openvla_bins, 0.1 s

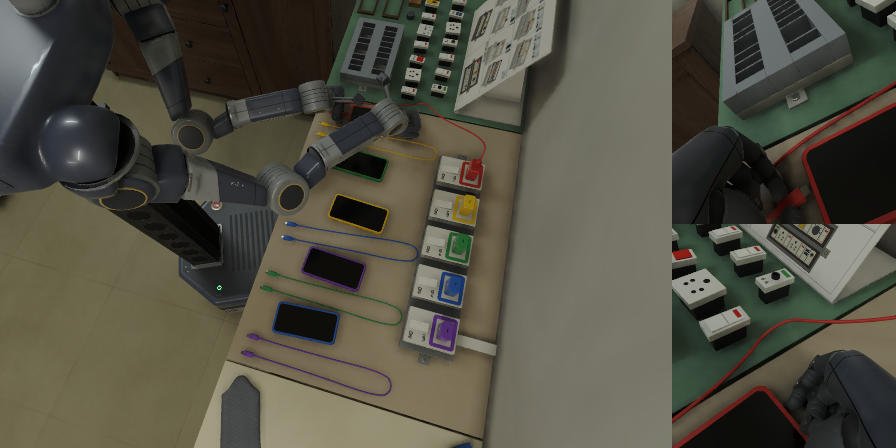R 175 -289 1087, -23 -1 97, 95 -22 23, 21, tips 17 22 106, 17 72 107, 6 43 74, -10 40 66, -22 39 59. L 13 -327 1118, 16 39 91, -15 92 -36, 1, tips 22 -34 106, 19 -55 107, 7 -46 63, -11 -43 56, -23 -42 51. Base. Camera 920, -4 -36 -93

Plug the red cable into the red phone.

128 128 128 128 128 128 65 128 128 128 128 128 128 128 128 128 128 128 128 128 128 128 128 128 128 128 128 128 0 128 128 128 128 128 128 128 128 128 128 128 128 128 128 128 128 128 128
